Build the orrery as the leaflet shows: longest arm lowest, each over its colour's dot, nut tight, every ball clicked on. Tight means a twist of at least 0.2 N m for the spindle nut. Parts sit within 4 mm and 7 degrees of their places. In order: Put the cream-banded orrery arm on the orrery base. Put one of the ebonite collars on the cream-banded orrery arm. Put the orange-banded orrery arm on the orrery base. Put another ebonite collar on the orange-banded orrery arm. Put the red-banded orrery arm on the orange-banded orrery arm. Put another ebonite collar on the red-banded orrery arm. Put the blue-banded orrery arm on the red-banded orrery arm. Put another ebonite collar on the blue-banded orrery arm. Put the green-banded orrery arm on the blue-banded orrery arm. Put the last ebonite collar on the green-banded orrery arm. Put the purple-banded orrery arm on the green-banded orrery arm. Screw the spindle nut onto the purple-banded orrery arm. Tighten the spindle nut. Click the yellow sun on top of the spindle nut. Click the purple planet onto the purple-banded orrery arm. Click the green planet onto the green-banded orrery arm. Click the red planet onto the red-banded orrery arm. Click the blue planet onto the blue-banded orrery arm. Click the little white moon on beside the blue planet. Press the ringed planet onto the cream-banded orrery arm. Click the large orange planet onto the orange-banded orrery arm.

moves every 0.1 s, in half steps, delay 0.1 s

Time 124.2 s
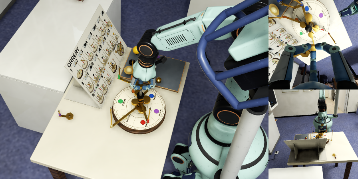C554 R517750440494600502510502401012t500485644i512507644m488507644e584634409

R530562521502486499500
R511552509
R502530503502498499500
hold
hold
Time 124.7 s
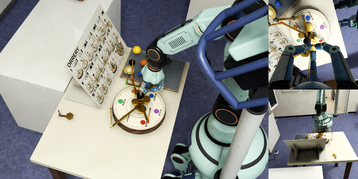C554 R525763445495600502523503403012t500485644i512507644m488507644e578636413

hold
R500500500500502500500
R497502500500504500500
R496504501500504500500i467481471m532479469
R497506502499504498500
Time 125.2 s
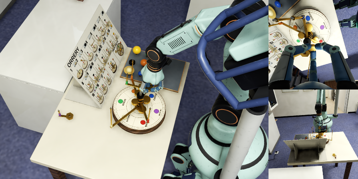C554 R525763445495600502522503402012t500485644i512507644m488507644e577636413

R497508502499504498500
R498508501
R500510500
R502510499
R500510500
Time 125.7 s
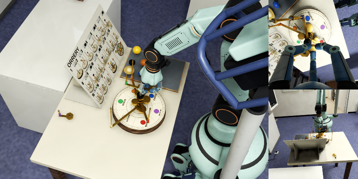C554 R524766446496600502519502402012t500485644i512507644m488507644e575637415

R500510500
R500510500
R500510500
R500510500
R500510500
